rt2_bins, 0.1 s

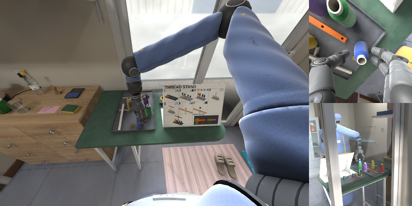R 596 -5 93, 0 0 -100, -93 -37 0, 60, tips 0 -42 177, 15 40 178, -15 40 178. Base. Camera 138 -20 637, 72 -14 -68, -19 -98 0

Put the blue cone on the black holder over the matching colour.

0 128 128 128 128 128 128 157 128 130 128 128 126 128 128 126 128 128 128 128
